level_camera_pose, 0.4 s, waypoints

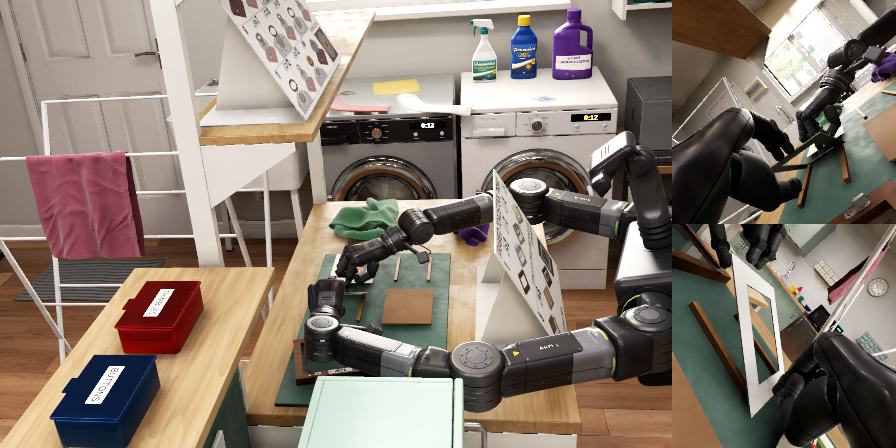R -60 950 1634, -52 85 -2, -78 -48 -39, 0, tips 22 44 81, 17 48 124, 6 43 75, -10 40 66, -23 39 60. L -78 893 1470, 1 67 74, -8 74 -66, 27, tips 15 -26 125, 23 -68 126, 6 -68 125, -10 -40 66, -22 -39 59. Base. Camera 975, -4 43 90, 100 9 0
R485738658448585498422452461000t500500500i500500500m500500500r500500500l500500500 L480723617501567574492574434027t500500500i500500500m500500500r500500500l500500500 B500500500

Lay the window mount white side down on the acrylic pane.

R485738658448586498422452461000r500500501 L480721622501567575491574434024t500497500i500503500m500502500l500499500
